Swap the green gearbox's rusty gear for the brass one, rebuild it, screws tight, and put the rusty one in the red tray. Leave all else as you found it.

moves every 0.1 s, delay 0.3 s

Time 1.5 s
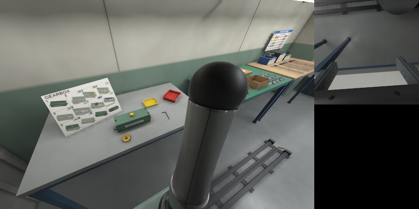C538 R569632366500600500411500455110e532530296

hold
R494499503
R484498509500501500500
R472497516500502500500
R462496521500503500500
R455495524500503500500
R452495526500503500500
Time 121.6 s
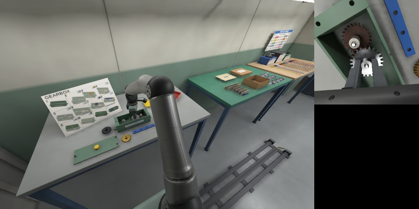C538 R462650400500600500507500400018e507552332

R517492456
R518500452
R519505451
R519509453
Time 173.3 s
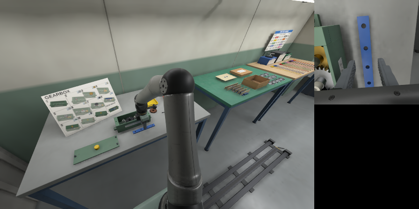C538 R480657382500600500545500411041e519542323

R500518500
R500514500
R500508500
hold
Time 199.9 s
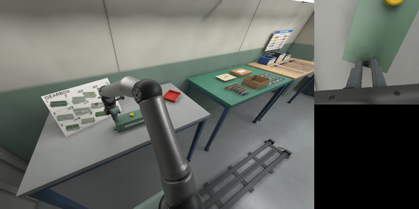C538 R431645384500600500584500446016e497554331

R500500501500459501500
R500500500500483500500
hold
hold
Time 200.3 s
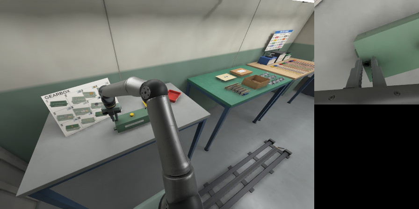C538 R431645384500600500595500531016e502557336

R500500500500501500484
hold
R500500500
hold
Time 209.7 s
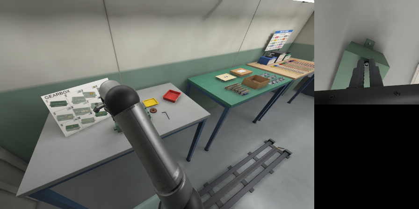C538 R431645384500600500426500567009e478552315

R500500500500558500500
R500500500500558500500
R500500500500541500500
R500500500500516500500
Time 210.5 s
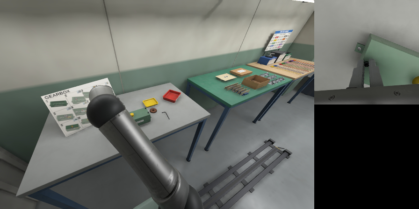C538 R431645384500600500561500580009e469555308

hold
hold
R500497500500494500500
R501490501500475500500
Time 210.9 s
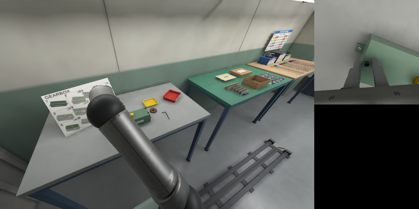C538 R431645384500600500561500579021e469555308

R504485502500458500500
R510487506500449499500
R514492510500445500500
R518497513500444500500
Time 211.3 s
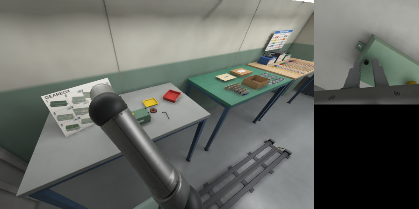C538 R431642384499600500538500592021e471554308

R521499514500444500500
R521500513500444500500
R522500514500444500500
R522500514500444500500
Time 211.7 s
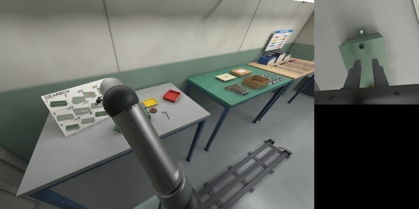C538 R438639389500600500457500590021e478551313

R521500514500444500500
R521500514500444500500
R521500514500445500500
R521500514500445500500
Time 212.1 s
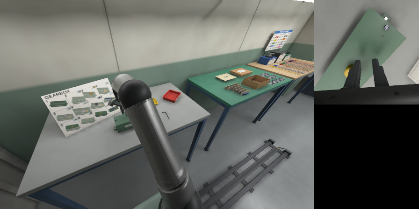C538 R448639395500600500404500526021e487549319

R521500514500444500500
R522500514500444500500
R522500513500444500500
R521500513500444500500
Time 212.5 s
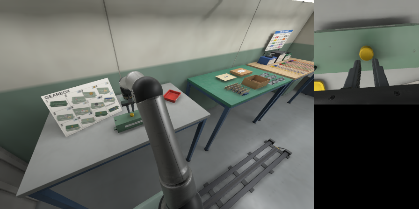C538 R457639401499600500417500444021e496550325

R521500514501444500500
R521501515501444500500
R522500514500444500500
R522500514500444500500
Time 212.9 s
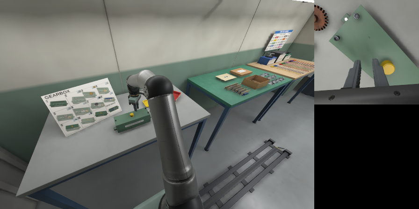C538 R467639407500600500488500401021e505551331

R520501513500444500500
R516505511501444500500
R512509508501445500500
R507511504500450500500
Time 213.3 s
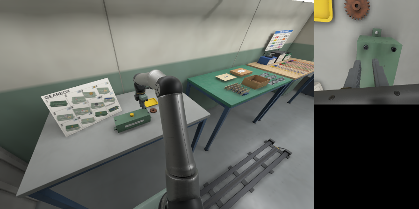C538 R476639414500600500567500426021e515554336

R503511502500460500500
R500507501500478500500
hold
hold
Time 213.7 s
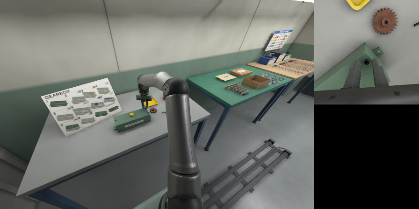C538 R481643417500600500600500495021e522558340

hold
R500500500500500500479
hold
hold
R500500500
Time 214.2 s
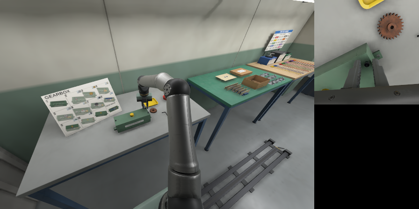C538 R481644417500600500600500507021e523559342

R500500500500508500500
R500500500500530500500
R500500500500550500500
R500500500500557500500
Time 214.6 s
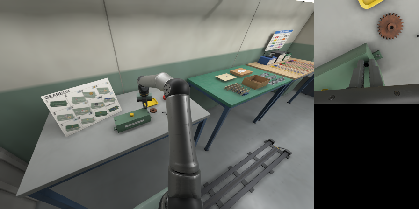C538 R481644417500600500600500507009e523559342

R500500500500558500500
R500500500500558500500
R500500500500559499500
R500500500500558499500
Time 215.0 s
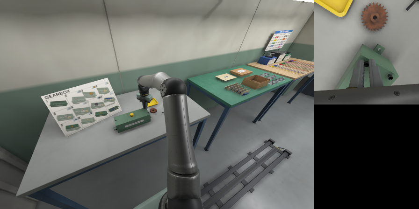C538 R481644417500600500584500446009e519557340

R500500500500558500500
R500500500500559500500
R500500500500559500500
R500500500500558500500
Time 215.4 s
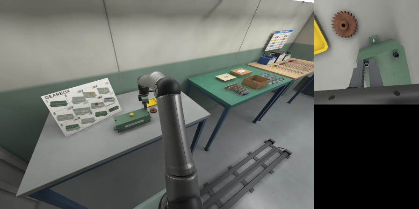C538 R481644417500600500511500401009e513556338

R500500500500558500500
R500500500500559500500
R500500500500558500500
R500500500500558500500
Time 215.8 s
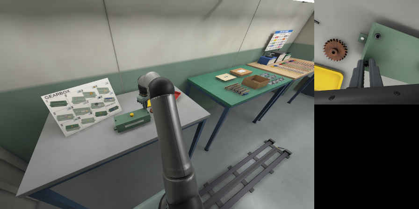C538 R481644417500600500429500430009e507555335

R500500500500559500500
R500500500500559500500
R500500500500558500500
R500500500500558500500
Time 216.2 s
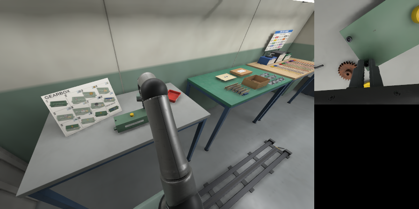C538 R481644417500600500401500512009e500555333

R500500500500559500500
R500500500500559500500
R500500500500558500500
R500500500500558500500
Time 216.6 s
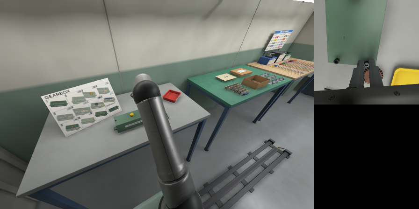C538 R481644417500600500447500585009e494556332

R500500500500558500500
R500500500500558500500
R500500500500551500500
R500500500500529500500
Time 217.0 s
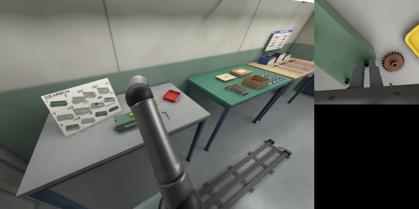C538 R481645417500600500534500594009e488559331

R500500500500509500510
R500500500500501500507
hold
hold
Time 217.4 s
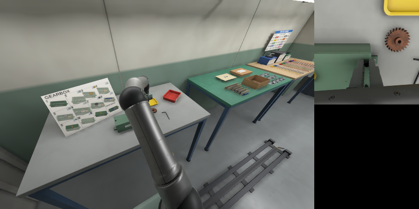C538 R481645417500600500586500551009e483561330

R500500500500492500500
R500500500500470500500
R501500500500450500500
R500500500500443500500
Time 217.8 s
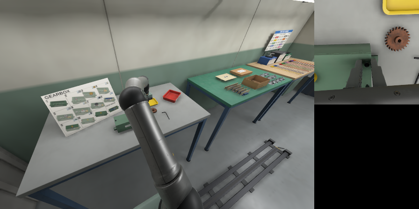C538 R481645417500600500587500550016e483561330

R500500500500442500500
R500500500500442500500
R500500500500441500500
R500499500500441500500
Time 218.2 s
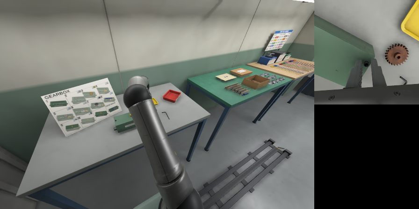C538 R481645417500600500539500592016e488559331

R500499500500442500500
R500500500500442500500
R500500500500442500500
R500500500500442500500
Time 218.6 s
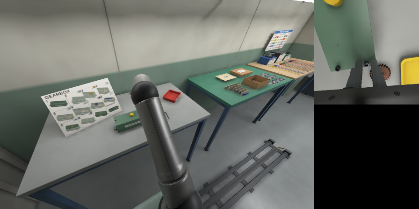C538 R481644417500600500452500588016e494556332

R500500500500442500500
R500500500500442500500
R500500500500441500500
R500501500500441500500
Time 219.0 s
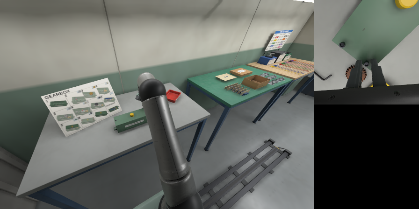C538 R481644417500600500402500518016e500555334

R500500500500442500500
R500500500500442500500
R500500500500442500500
R501500500500442500500
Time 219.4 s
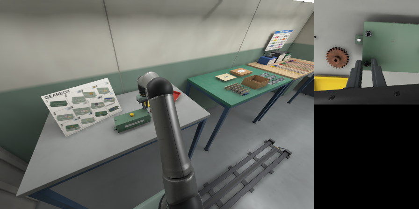C538 R481644417500600500425500434016e507555336

R500500500500442500500
R500500500500442500500
R500500500500441500500
R500500500500441500500
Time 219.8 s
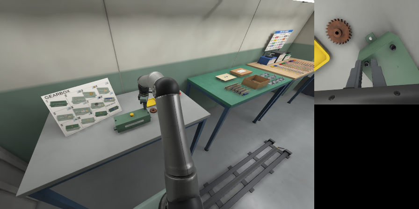C538 R481644417500600500504500400016e513556338

R500500500500442500500
R500500500500442500500
R500500500500449500500
R500501500500471501500
